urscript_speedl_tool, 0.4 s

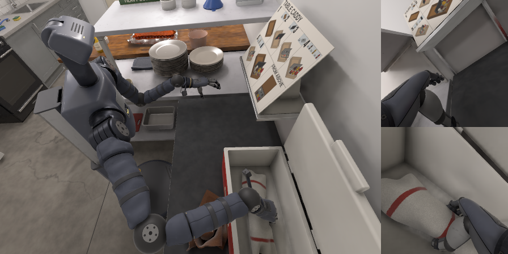R 205 809 180, -16 99 1, 99 16 -3, 64, tips 18 3 124, 21 82 125, 4 82 125, -13 83 122, -28 82 109. L 60 733 847, 53 84 7, -84 54 -9, 96, tips 15 13 122, 21 -106 124, 4 -106 125, -12 -107 122, -28 -105 102. Base. Camera 848, -7 78 62, 100 9 0

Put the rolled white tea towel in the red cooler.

speedl(in_tool([-0.001, 0.000, 0.000, 0.00, 0.00, 0.00]), a=5) # right
rq_move(56) # right
set_thumb([-0.002, -0.047, 0.000]) # right
set_index([0.000, 0.041, 0.001]) # right
set_middle([-0.001, 0.033, 0.001]) # right
set_ring([-0.001, 0.022, 0.000]) # right
set_little([0.000, 0.021, -0.004]) # right
speedl(in_tool([0.000, 0.000, 0.000, 0.00, 0.00, 0.00]), a=5) # left
rq_move(0) # left
set_thumb([0.000, 0.000, 0.000]) # left
set_index([0.000, 0.000, 0.000]) # left
set_middle([0.000, 0.000, 0.000]) # left
set_ring([0.000, 0.000, 0.000]) # left
set_little([0.000, 0.000, 0.000]) # left
set_base([0.000, 0.000, 0.000])
